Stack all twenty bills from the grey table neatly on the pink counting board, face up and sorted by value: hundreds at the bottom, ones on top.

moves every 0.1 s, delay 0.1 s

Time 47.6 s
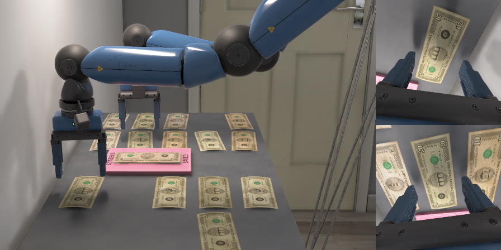C518 R469612599500600500600500507078e547564607 L446612516500600500400500491078e525545509

L500500500
L500500500500500500500
hold
L500501500
L501509500500502500500
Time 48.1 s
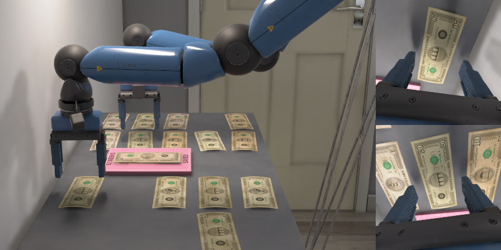C518 R469612599500600500600500507078e547564607 L445612516500600500400500497078e525545509

L500517500500504500500
L500519500500503500500
L500517500500502500500
L500511500
L500504500500501501476
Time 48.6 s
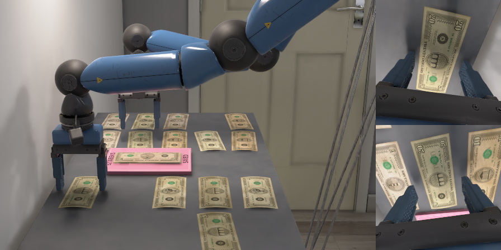C518 R469612599500600500600500507078e547564607 L445621516501600500400501502078e522542510

hold
L501501500500500500500
hold
hold
hold
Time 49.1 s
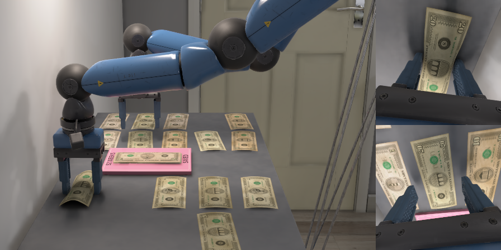C518 R469612599500600500600500507078e547564607 L446622516500600500400500502054e522542510

L500496500500496500500
L500491500500492500500
L501483501500487500500
L502477503500483500500
L505477507500481500500
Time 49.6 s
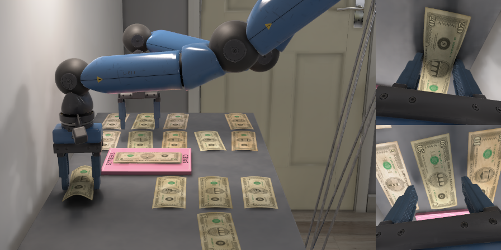C518 R469612599500600500600500507078e547564607 L445618516500600500400500490054e524544510

L508480510500481500500
L512485515500481500500
L516489520500481500500
L520494525500481500500
L522497528500481500500
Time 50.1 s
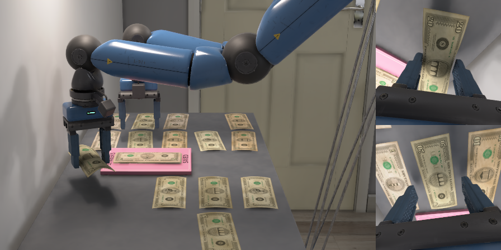C518 R469612599500600500600500507078e547564607 L451608523500600500411500455054e530551512

L524499531500481499500
L525500532500481499500
L525502532500481500500
L525503532501481500500
L524503530501481500500
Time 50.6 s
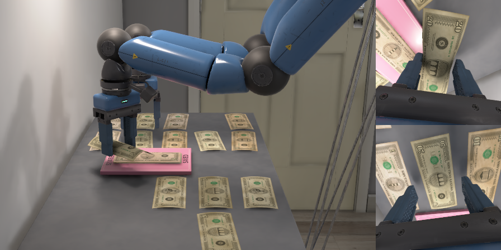C518 R469612599500600500600500507078e547564607 L464607541500600499433499425054e540558519

L522504528500481500500
L518504524500481499500
L514504519500481499500
L511504513500481500500
L507503509501482500500
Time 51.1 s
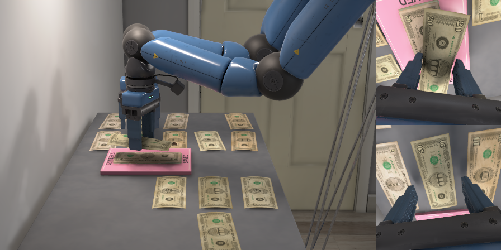C518 R469612599500600500600500507078e547564607 L475610555500600499465500406054e547561524

L504501505501485500500
L502500502500488500500
L501500501500493500500
hold
L500499500
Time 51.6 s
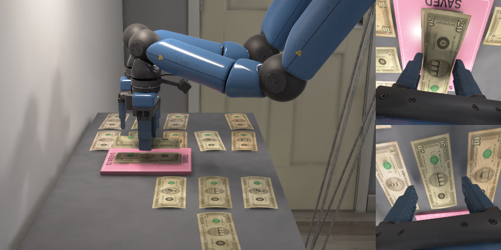C518 R469612599500600500600500507078e547564607 L477611558500600500490500400054e549562524

hold
L500500500
L500506500500498500500
L500511499500497500500
L500513499500497500500
L500512500500497500524
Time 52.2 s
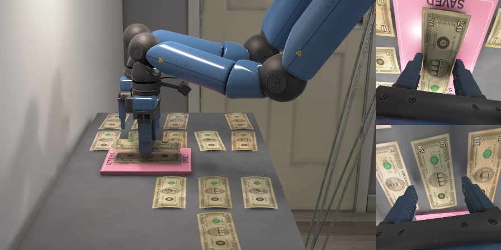C518 R469612599500600500600500507078e547564607 L477614558500600500493500400054e549562524

L500507500
L500503500
hold
hold
hold
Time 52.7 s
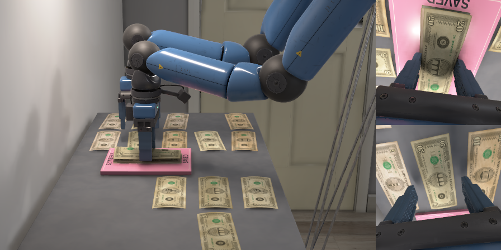C518 R469612599500600500600500507078e547564607 L477617558500600500495500400072e549562524

hold
hold
hold
L500497500500504500500
L500493500500508500500
L501488499500513500500
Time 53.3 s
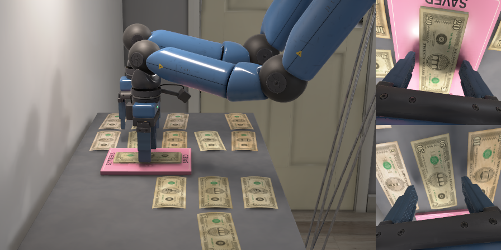C518 R469612599500600500600500507078e547564607 L477615558500600500489500401078e549562524

L503485497500517501500
L506486493500519500500
L509488490500519500500
L514490485500519500500
L519493479500519500500
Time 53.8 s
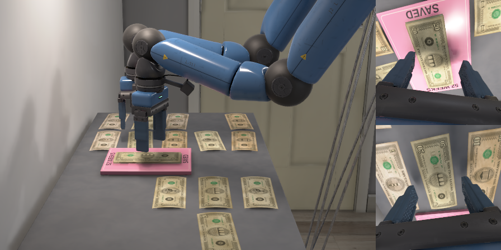C518 R469612599500600500600500507078e547564607 L480609554499600500458500409078e551564522

L523496474500519500500
L526499471499519500500
L528500469499519499500
L529501468500519499500
L529503468500518500500
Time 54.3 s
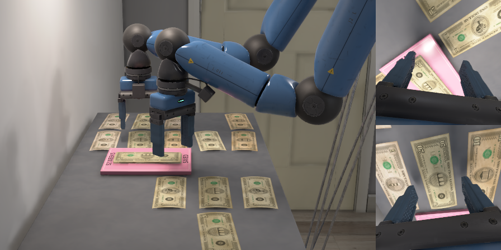C518 R469612599500600500600500507078e547564607 L494607539500600500428500431078e565571514

L529505468499519500500
L527505469499519500500
L525505472500519500500
L521506476500519499500
L517507481499519499500
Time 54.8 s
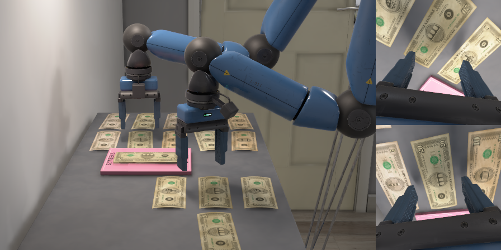C518 R469612599500600500600500507078e547564607 L509610522499600501408500461078e583575506

L512506486499519500500
L508504491500518500500
L505502495500515500500
L502501498500512500500
L501500499500507500500
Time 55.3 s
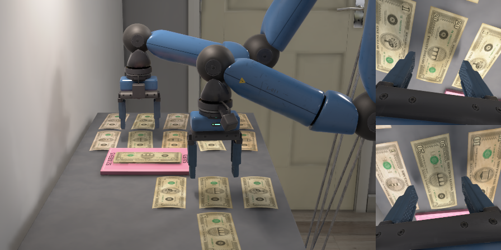C518 R469612599500600500600500507078e547564607 L515612516500600500400500495078e590576504

hold
hold
hold
L500509501499501500500
L499518501499502500500
L499520500500502500500
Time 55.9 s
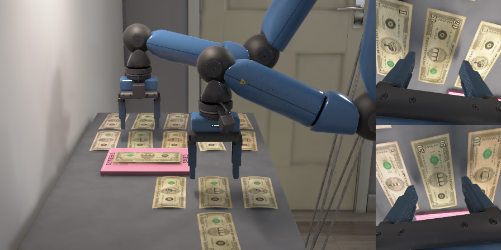C518 R469612599500600500600500507078e547564607 L515615516500600500400500498078e591576504

L500517500
L501511500
L501505500500501500476
hold
L500501500
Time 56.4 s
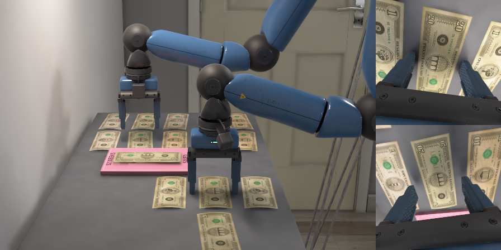C518 R469612599500600500600500507078e547564607 L515622516500600500400500500078e592576504

hold
L500501500
hold
hold
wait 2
L500497500500496500500
